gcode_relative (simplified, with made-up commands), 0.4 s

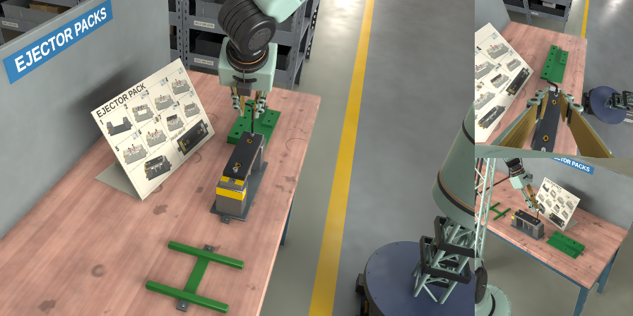R 259 -746 236, -51 -5 -86, -11 99 0, 28. Camera 1184 -546 821, -76 -18 -63, -28 96 6

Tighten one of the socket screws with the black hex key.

G91 G1 X-2.0 Y-2.2 Z20.5 A0.8 B-7.1 C14.3 S28.0
